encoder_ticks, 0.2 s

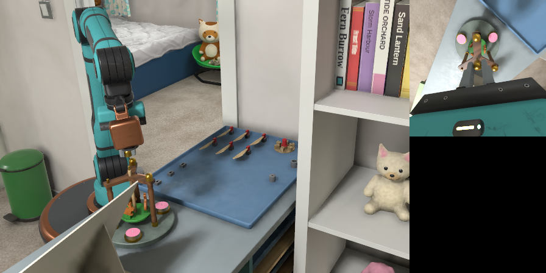R joints 40 3 92 1 85 6, 549 -406 1002, 1 1 -100, 72 69 1, 18. Camera 1266 -1148 1494, -49 76 -42, 85 52 -6
2503,2088,3089,2056,3013,2116,18

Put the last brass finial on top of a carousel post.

2556,2114,3073,2050,3003,2068,9
